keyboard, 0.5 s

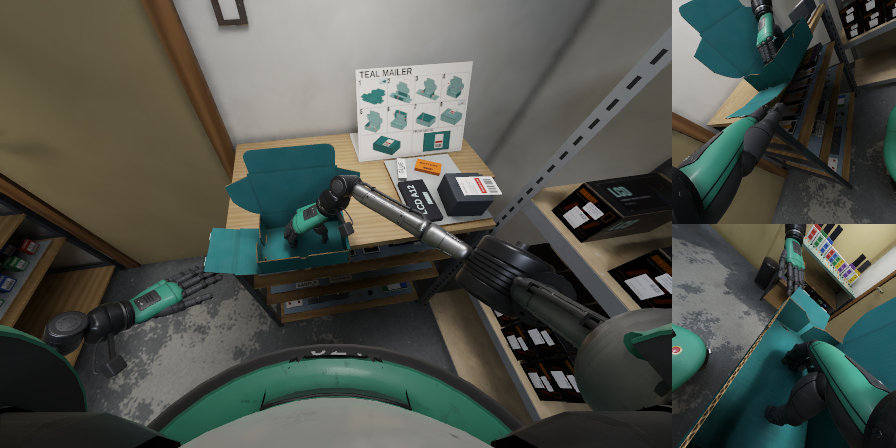R -77 573 350, 0 100 1, -99 0 -16, 68, tips 15 6 125, 21 90 125, 4 87 125, -12 91 122, -27 93 108. L -369 609 177, 10 98 14, -63 17 -75, 30, tips 56 -104 74, 27 -144 96, 5 -153 102, -17 -145 98, -39 -121 88. Base. Head 0 53. Camera 1410, 0 81 59, 100 0 0

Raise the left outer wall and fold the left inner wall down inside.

R> z4 L> a6 r51 w32 i2 e18 l2 index 0 0 1
